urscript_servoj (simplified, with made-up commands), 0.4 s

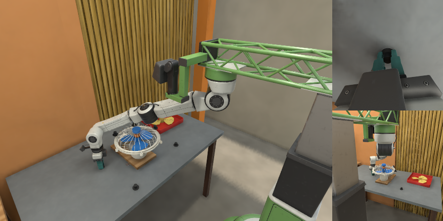R joints -27 71 -106 19 -80 67 -8, 814 432 16, 0 0 -100, -81 59 0, 19. Torso joints 449. Base. Camera -92 765 873, 62 -62 -48, -71 -71 -1
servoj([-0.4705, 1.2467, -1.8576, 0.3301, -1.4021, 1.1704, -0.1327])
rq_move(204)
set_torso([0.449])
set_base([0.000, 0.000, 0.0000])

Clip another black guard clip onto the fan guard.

servoj([-0.3269, 1.3634, -1.8857, 0.6637, -1.4482, 1.2119, -0.0569])
rq_move(254)
set_base([0.000, 0.000, -0.0002])
